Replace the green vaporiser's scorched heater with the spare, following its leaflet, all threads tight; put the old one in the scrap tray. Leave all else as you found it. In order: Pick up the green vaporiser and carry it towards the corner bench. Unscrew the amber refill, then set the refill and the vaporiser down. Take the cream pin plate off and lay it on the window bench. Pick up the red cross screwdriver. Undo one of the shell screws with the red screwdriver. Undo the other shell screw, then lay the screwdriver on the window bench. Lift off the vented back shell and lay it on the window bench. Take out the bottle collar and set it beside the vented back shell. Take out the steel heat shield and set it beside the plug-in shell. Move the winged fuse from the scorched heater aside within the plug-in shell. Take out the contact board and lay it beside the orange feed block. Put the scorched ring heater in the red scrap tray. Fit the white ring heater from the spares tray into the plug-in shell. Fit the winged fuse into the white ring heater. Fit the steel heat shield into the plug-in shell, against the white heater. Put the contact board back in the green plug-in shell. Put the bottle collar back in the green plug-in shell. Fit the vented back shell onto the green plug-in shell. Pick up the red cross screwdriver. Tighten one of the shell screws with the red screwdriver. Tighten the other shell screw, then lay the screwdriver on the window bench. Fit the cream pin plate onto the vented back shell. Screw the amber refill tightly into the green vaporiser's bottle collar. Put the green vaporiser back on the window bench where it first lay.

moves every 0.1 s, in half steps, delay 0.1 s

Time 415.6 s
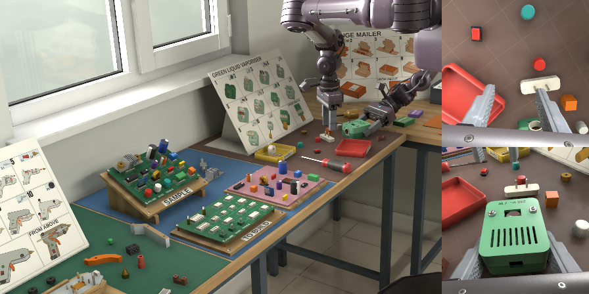C521 R608682744419545462457500590066e711589763 L580670720500600501489499599050e548563663

L499496402500546500500
L499496402500546500500
L499494404500546500500
L499496402498546500500e477496430
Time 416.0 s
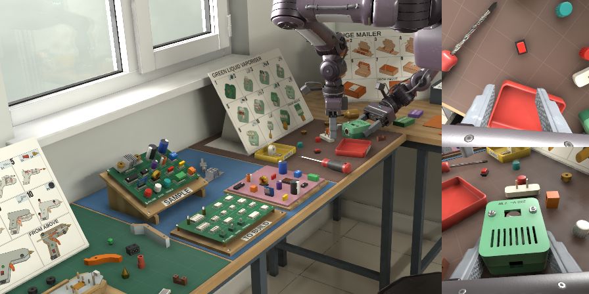C521 R607682744419545462457500590066e711589763 L579669698500600501524499597050e541559649

L499496402498544500500e478508422
L499494404500544500500e481512410
L499494412500542500500e489514409
L500498420500538500500e495516413
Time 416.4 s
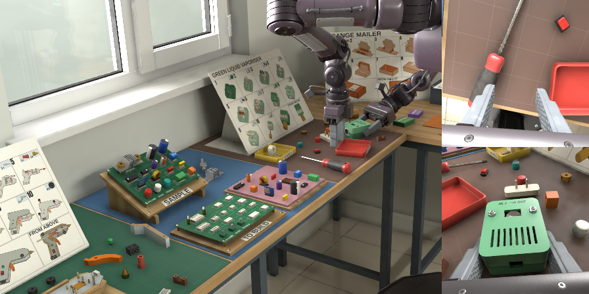C521 R607682744419545462457500590066e711589763 L579668677500600500555500583050e538561628

L501506434500532500500e501518428
L502516446498528500500e502520446
L500524470500524500500e504520470
L499530490500518500500e505526492
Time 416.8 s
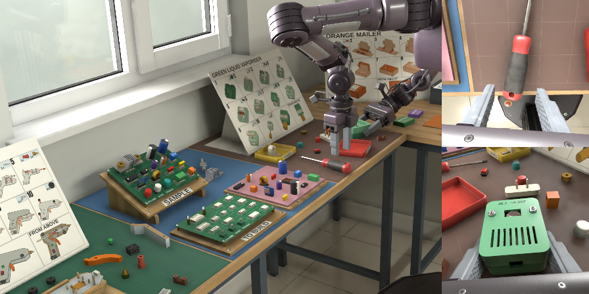C521 R607682744419545462457500590066e711589763 L579671666501600500573499569050e538565616

L500518498e502518502
L502504500500502500500
L502498500
hold
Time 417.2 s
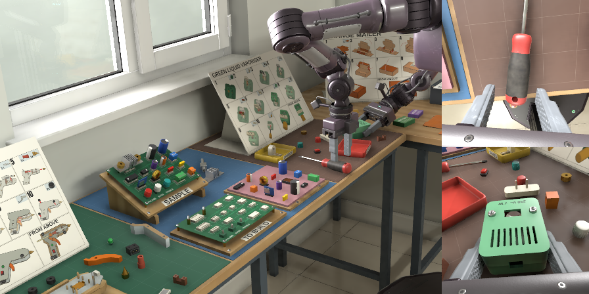C521 R607682744419545462457500590066e711589764 L579673666501600500575499566050e538567615

hold
hold
hold
L502500500
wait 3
L504516500500500502500
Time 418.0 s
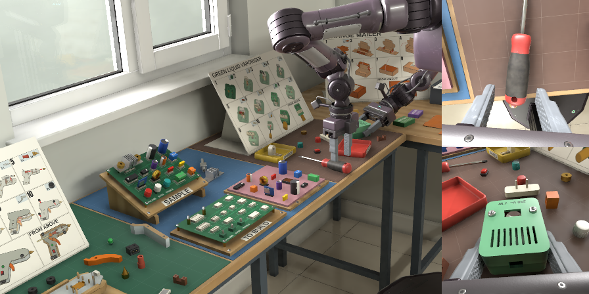C521 R607682744419545462457500590066e711589764 L579674666501600500575499566050e538567616

L506532502500502502500
L506536500
L502534498
L502528498
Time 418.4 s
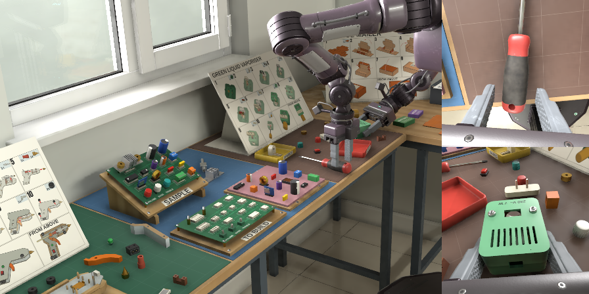C521 R607682744419545462457500590066e711589764 L580680667500600500576500565050e538571620

L502520500
L500510498
hold
hold
